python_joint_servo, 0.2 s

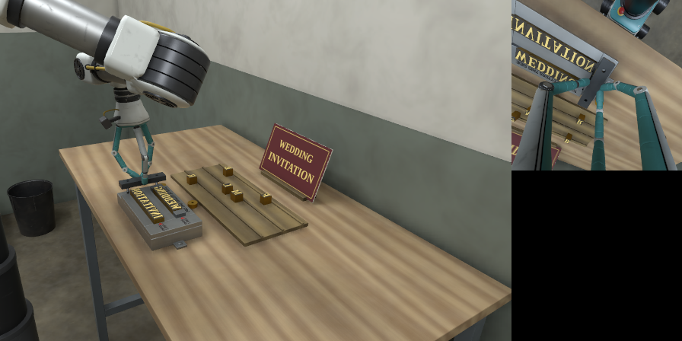R joints 64 29 -102 126 54 -89 12, 381 -17 67, 7 -5 -100, 2 100 -5, 18, tips 0 -22 200, 6 11 196, -5 11 197. Torso joints 534. Base. Camera 78 -1002 529, 51 76 -40, 84 -54 3
arm.servo_j([1.117, 0.510, -1.774, 2.200, 0.940, -1.549, 0.208])
arm.gripper.move(0.018)
arm.move_thumb(0.000, -0.022, 0.200)
arm.move_index(0.006, 0.011, 0.196)
arm.move_middle(-0.005, 0.011, 0.197)
torso.move(0.534)
base.move(0.000, 0.000, 0.000)

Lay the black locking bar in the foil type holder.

arm.servo_j([1.114, 0.509, -1.776, 2.194, 0.937, -1.546, 0.206])
arm.gripper.move(0.003)
arm.move_thumb(0.000, -0.001, 0.193)
arm.move_index(-0.001, -0.001, 0.192)
arm.move_middle(0.003, -0.001, 0.192)
